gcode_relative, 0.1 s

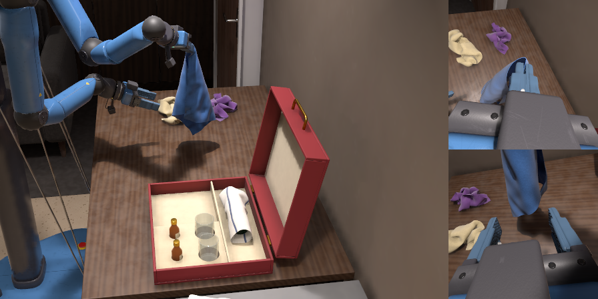R 433 51 217, 91 11 -40, 12 -99 0, 74. L 565 35 424, 54 63 -56, 82 -54 18, 2. Base. Camera 431 -1816 1172, 12 84 -53, 99 -13 1

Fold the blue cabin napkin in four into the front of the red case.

T1 G91 G1 X2.5 Y2.5 Z-5.4 A-0.2 B-0.4 C0.0 S77.5
T2 G91 G1 X0.0 Y0.0 Z0.0 A0.0 B0.0 C0.0 S0.0
